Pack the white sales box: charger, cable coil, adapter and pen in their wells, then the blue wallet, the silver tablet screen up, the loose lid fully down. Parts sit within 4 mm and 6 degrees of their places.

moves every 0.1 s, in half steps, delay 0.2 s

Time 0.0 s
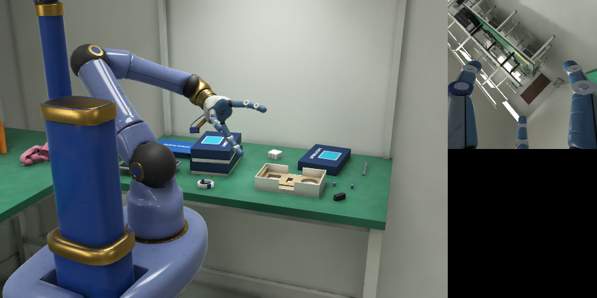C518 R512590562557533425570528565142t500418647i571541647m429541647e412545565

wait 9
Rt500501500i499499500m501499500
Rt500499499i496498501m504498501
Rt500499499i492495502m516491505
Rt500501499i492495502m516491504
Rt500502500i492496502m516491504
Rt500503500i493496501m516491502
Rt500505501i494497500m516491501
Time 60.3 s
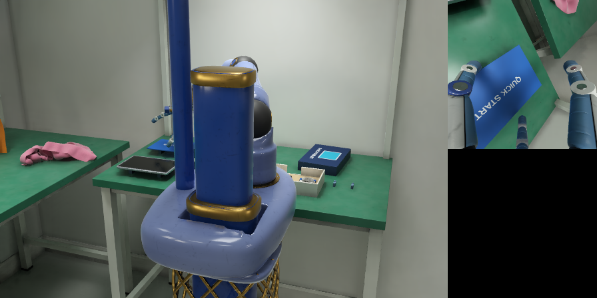C518 R443643727444580520493471595142t500418646i571541647m429541647e516565647

hold
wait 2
Rt500487494m489506494
hold
Rm491505494
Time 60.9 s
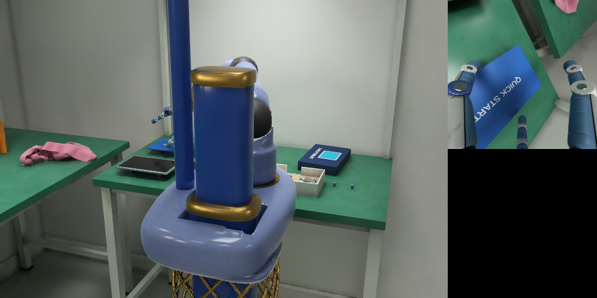C518 R443644727444580521493470595142t500416645i571541647m427542646e516566647

hold
hold
hold
hold
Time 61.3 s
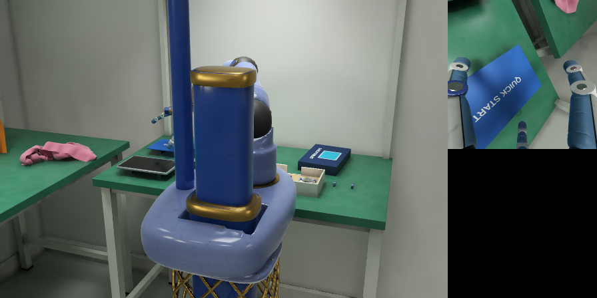C518 R443644727444580521493470595142t500405640i571541647m418547641e516566647

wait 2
R500514500
R497526500500498500500
R497528500
R500524500
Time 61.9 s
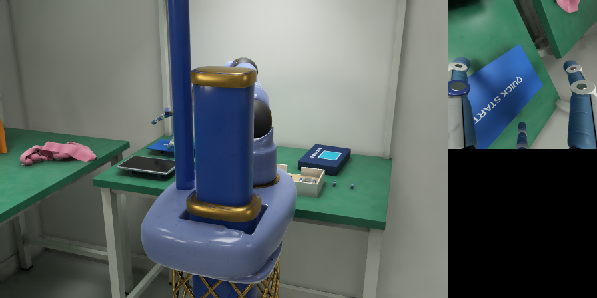C518 R443646727444580521493470595142t500405640i571541647m418547640e516566648

R502514499
hold
hold
hold
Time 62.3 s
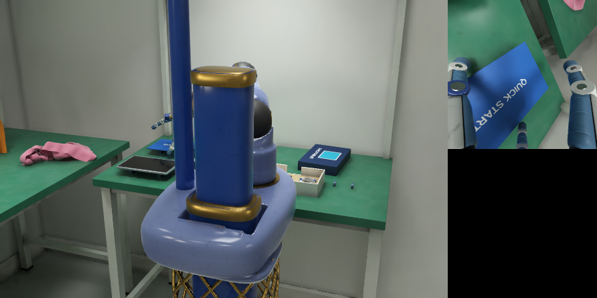C518 R443650727444580520492470595142t500405640i571541647m418547640e515570648

hold
Rt500508504m506497504
Rt500510505m512493506
Rt500509505
Rt500506503m508496504
Rm504498502
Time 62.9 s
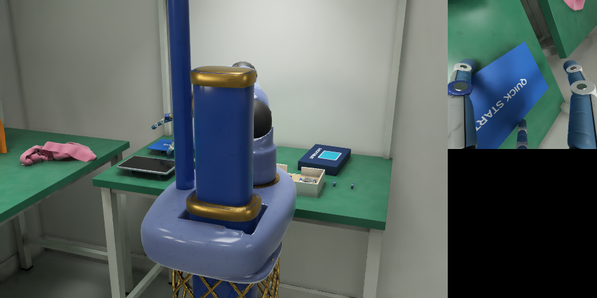C518 R443650727444580521492470595142t500413644i571541647m425543644e515570648

Rt500499499m504497502
Rt500496497m506496502
Rt500496497m507494503
Rt500500499m506494502
Rt500506502m503495501
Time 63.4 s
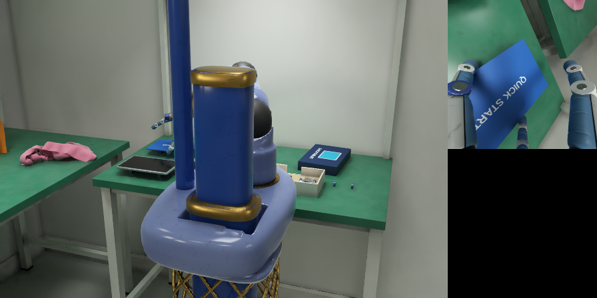C518 R443650727444580521492470595142t500412644i571541647m432540647e515570648

Rt500512505m500497500
hold
hold
Rm500500501
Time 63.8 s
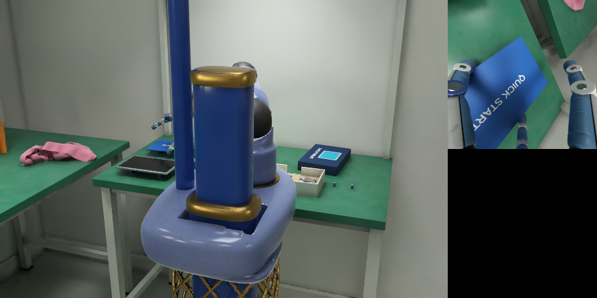C518 R443650727444580521492470595142t500413643i571541647m432539647e515570648

Rm501499502
R501498502m503497503
Rm507494504
Rm510491504
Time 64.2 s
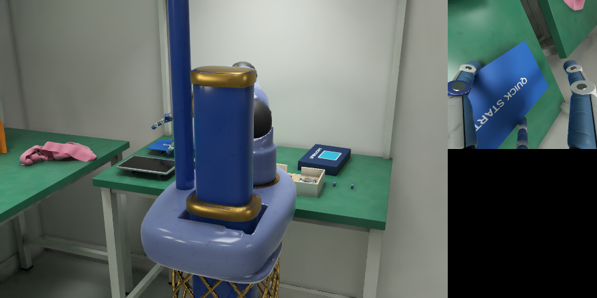C518 R443650727444580521492470595142t500418646i571541647m428543645e515570648

Rm507491503
hold
R502490499
R502476499
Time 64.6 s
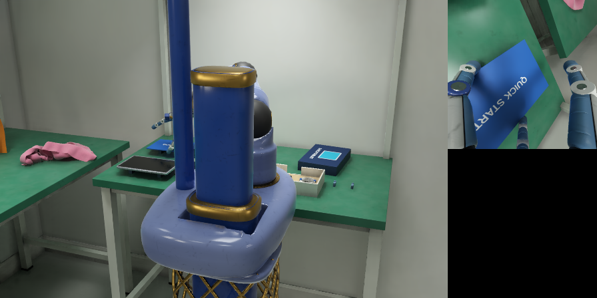C518 R443650727444580521492470595142t500417646i571541647m430542647e515570648

R500468500
R500468500
R499478498
hold
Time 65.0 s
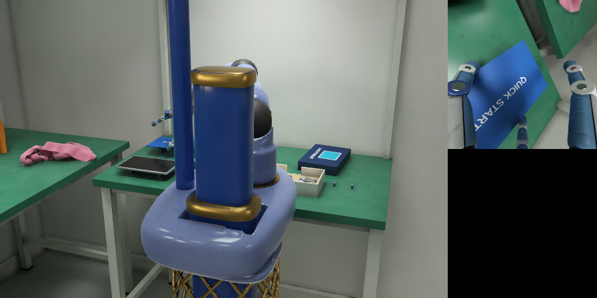C518 R443645727444580521492470595142t500417645i571541647m430541647e516566647

R500498500
hold
hold
R508478494
R516452488
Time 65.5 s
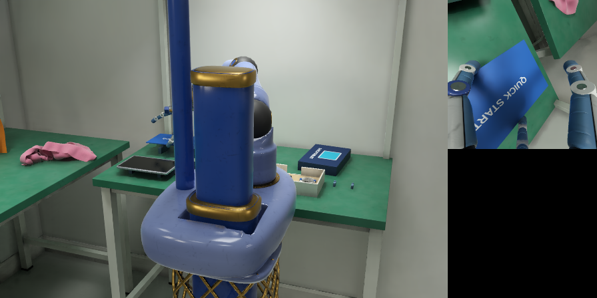C518 R443643727444580521492470595142t500417645i571541647m430541647e516565647

R522430480
R532418473
R549430459
R566452445500500500500e572432459
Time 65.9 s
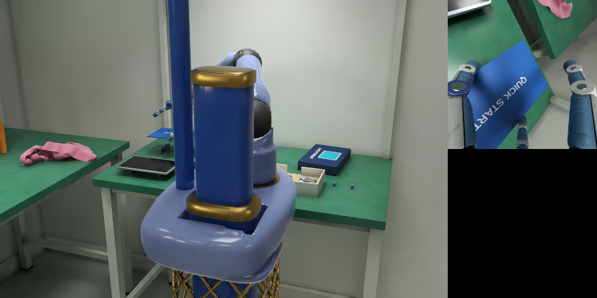C518 R447631724444580521492469595142t500417645i571541647m430541647e522552643

R576468438e578438454
R579478435500500500500e575446449
R581482434e572454446
R582486433
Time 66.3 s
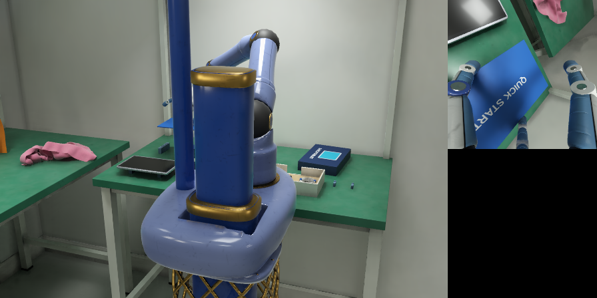C518 R459622714444579522493468595142t500417645i571541647m430541647e534541636

R582488433
R581490434500500500500
R581492434
R579496433
